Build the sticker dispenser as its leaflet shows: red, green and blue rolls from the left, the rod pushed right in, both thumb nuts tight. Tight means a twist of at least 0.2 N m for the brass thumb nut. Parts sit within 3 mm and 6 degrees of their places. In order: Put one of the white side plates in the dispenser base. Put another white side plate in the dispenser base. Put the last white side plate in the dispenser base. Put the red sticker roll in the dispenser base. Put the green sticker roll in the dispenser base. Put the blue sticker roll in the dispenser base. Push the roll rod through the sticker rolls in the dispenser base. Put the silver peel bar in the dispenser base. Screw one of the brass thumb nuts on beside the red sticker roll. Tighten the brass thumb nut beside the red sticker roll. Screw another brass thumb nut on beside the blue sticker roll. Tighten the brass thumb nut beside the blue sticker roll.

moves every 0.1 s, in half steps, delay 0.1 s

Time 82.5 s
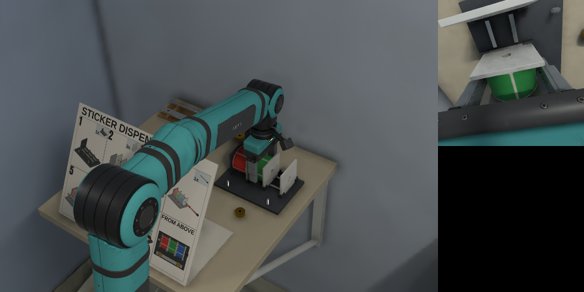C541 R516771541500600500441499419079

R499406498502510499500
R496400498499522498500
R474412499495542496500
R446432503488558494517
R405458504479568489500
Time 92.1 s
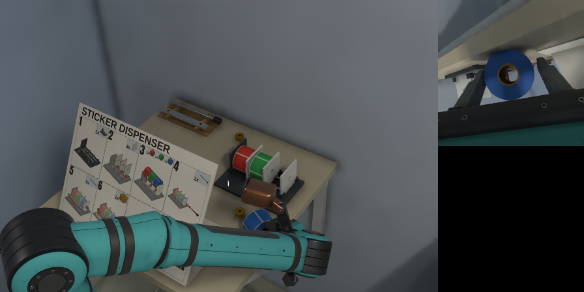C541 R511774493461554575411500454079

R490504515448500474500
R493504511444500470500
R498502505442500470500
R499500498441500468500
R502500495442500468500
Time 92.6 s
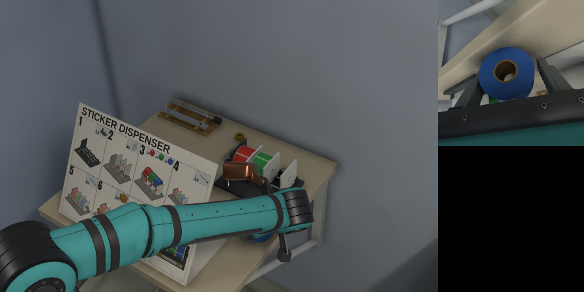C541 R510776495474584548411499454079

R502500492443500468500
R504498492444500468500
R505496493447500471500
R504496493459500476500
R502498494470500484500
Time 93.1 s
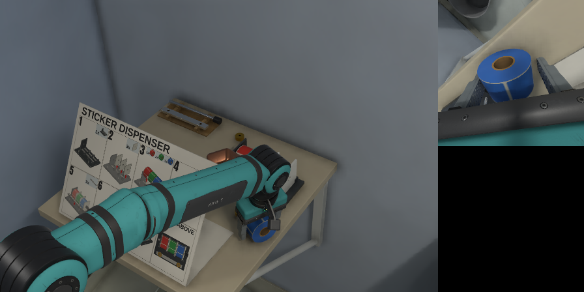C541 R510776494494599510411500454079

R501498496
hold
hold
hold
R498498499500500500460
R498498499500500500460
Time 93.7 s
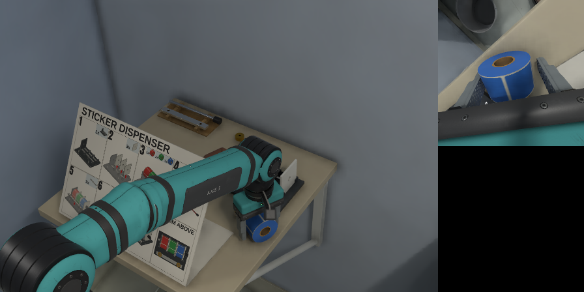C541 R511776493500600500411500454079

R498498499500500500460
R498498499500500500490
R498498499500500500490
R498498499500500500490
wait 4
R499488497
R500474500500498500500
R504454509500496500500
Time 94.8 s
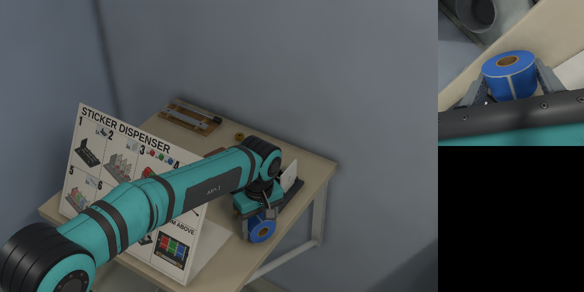C541 R511775493499600500411500454069

R510436523500492500500
R517418545500484500500
R526404564500478500500
R532396585500472500500
R539400600500468500500
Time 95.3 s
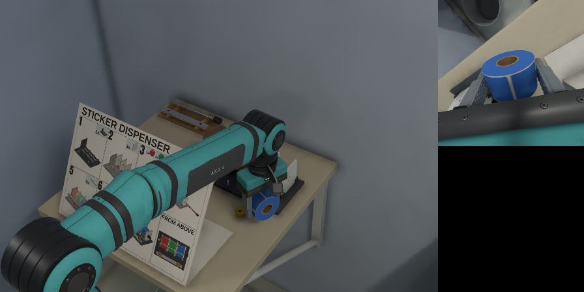C541 R514761501500600500416500446069

R544424617500462500500
R549456624500458500500
R546492619500460500500
R541514602500466500500
R527518573501476499500
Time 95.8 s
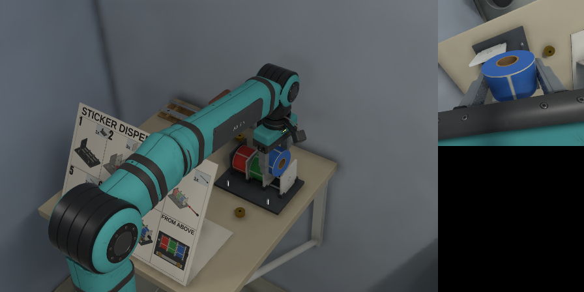C541 R523750525499600499433499425069

R517514548502484499500
R507506525
hold
hold
R499498498
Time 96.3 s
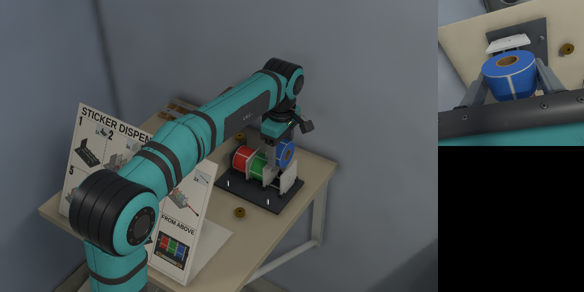C541 R527752533500600500441500419069

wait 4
R499496498
hold
hold
R499506498
R499516498
R499530498
R499540498
R499554498
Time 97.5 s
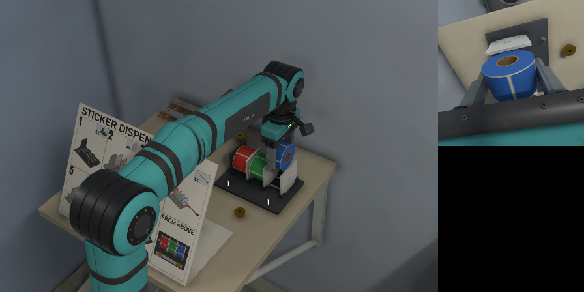C541 R527755533500600500441500420069

R499564498
R499564498
R496560498
R497544500
R497532500
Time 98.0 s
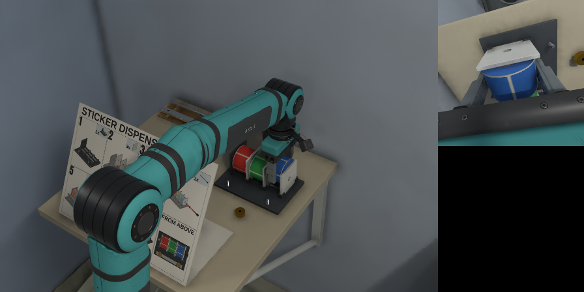C541 R527768533500600500441500420069

R499516498
hold
hold
hold
R499498498500498500510
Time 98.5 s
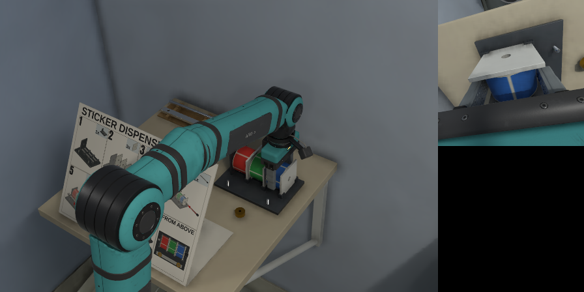C541 R527772533500600500441500420069

hold
hold
hold
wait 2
R499486498
R499470498
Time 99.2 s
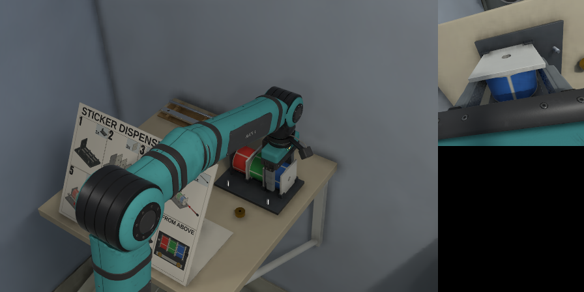C541 R527772533500600500441500419079

R499444498
R497422502
R491406514
R479402530501500502500
R462404560502500503500
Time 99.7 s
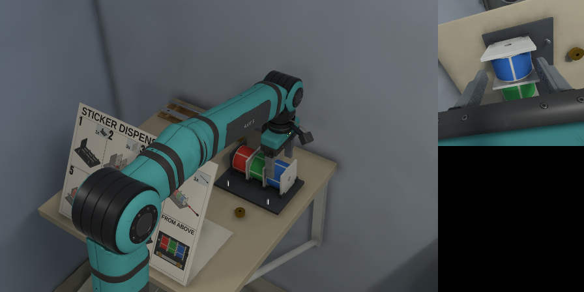C541 R526759534500600500441500419079

R446412586505500504461
R428436614508500501500
R420468630514500500500
R414506640519498499500
R415536643524498496500
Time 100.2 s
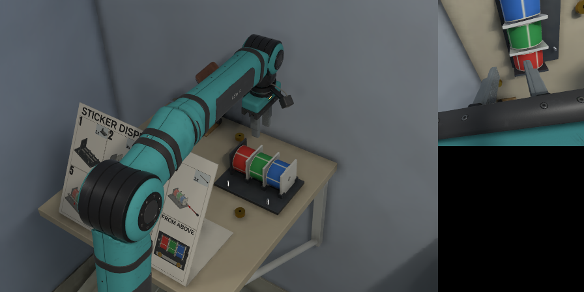C541 R514746555499600505441503419040

R417556641526498496500
R417564640527498495500
R418566640527498495500
R420564637528496496500
R426558622526496497500
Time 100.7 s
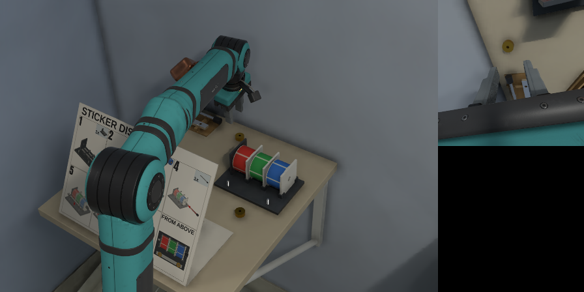C541 R497757584502598522443519420040

R438548603523498496500
R454534576517498498500
R468522552512500498500
R483512529
hold
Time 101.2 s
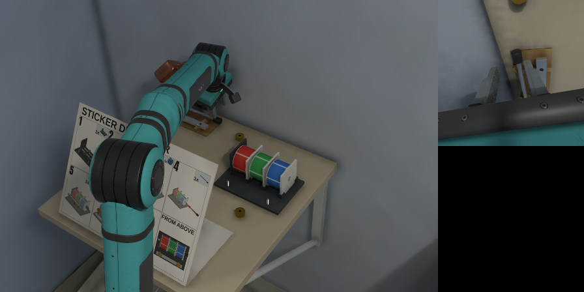C541 R487766602504594533444530422040

hold
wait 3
R501498497
R503498496
hold
hold
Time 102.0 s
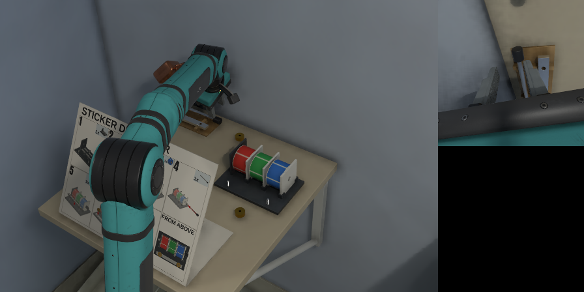C541 R486766603504594535444531423040

hold
R501506497
R502518495
R504536494
R502548495
R502548495
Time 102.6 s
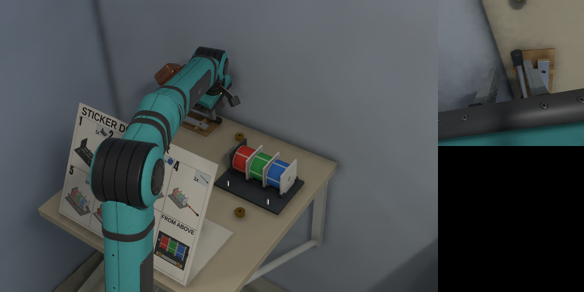C541 R487769603504594535444531423040

R500538496
R500522496
hold
hold
hold
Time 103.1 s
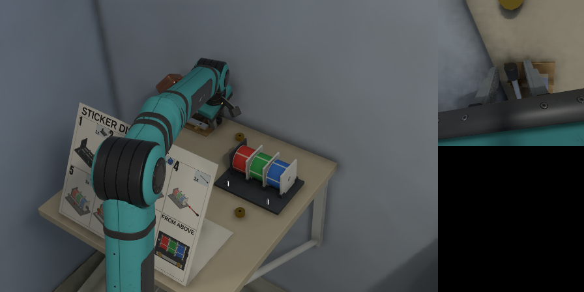C541 R487777602504594535444531423040

R500498500500500500460
hold
hold
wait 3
R501486497
R499472494
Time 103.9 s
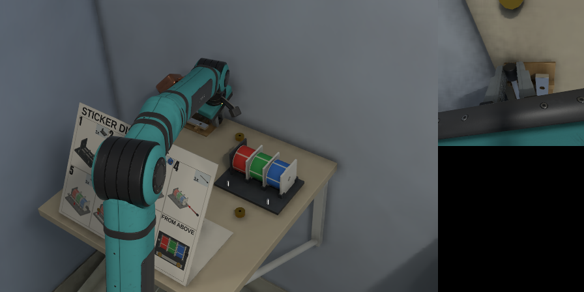C541 R487777602504594535444531423019

R502452481496500502500
R503436461493500504500
R506418432486500507500
R508406409480500510500
R509394390473502513500
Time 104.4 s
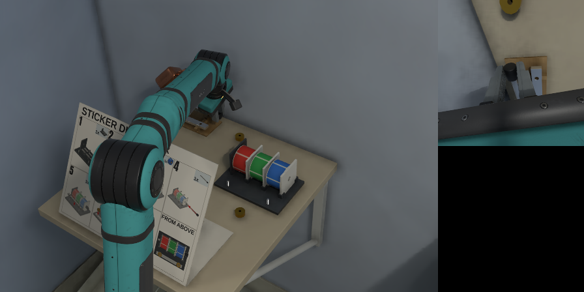C541 R487768597502595531444527422019

R515388378471502513500
R525392371471502513500
R539398370471502510500
R569418377477502507500
R598440385481502503500
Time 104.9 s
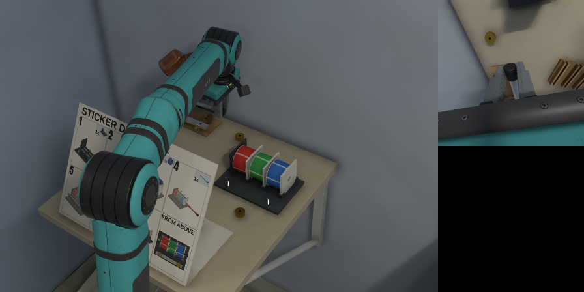C541 R491747573495599513442508419019

R621462396488500499500
R637476405492500498500
R642484409493500495500
R645488411494502494500
R645488411494502494500
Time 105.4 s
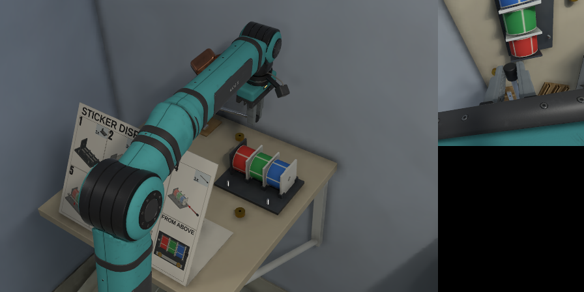C541 R515738552494600504442500419019

R646488412496500493500
R646488412496500493500
R646488412496500493500
R645488411496502493500
R645488411496502493500
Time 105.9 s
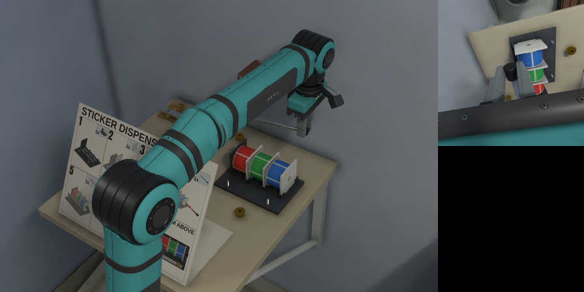C541 R545736535498600502442500419019

R645488411495500493500
R646490412495500493500
R642498410
R629514408
R582556416502500503500
